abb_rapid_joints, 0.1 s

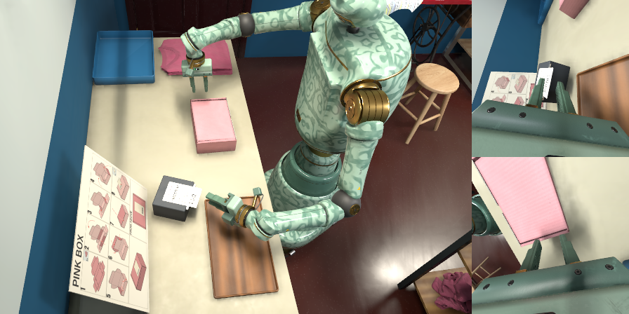R joints 71 24 -59 80 119 -131 11, 527 -142 135, -12 9 -99, 99 -7 -13, 37. L joints 6 30 15 94 112 -70 -131, 514 340 93, 70 -64 -31, -32 10 -94, 24. Torso joints 325. Base. Camera 603 947 1123, -14 -60 -79, -99 11 10
T_ROB_R: MoveAbsJ [71.2,24.3,-59.2,80.2,119.5,-131.2,10.6], vmax, fine, tool0;
T_ROB_R: g_MoveTo 37.2;
T_ROB_L: MoveAbsJ [5.8,30.0,14.9,93.6,112.0,-69.7,-130.6], vmax, fine, tool0;
T_ROB_L: g_MoveTo 23.7;
Set_torso [325.1];
Set_base [0.0,0.0,0.0];

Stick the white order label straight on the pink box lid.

T_ROB_R: MoveAbsJ [71.2,24.2,-59.3,80.1,119.5,-131.2,10.6], vmax, fine, tool0;
T_ROB_R: g_MoveTo 4.1;
T_ROB_L: MoveAbsJ [9.2,29.1,13.0,90.0,110.9,-69.5,-131.8], vmax, fine, tool0;
Set_base [0.1,-0.1,0.0];
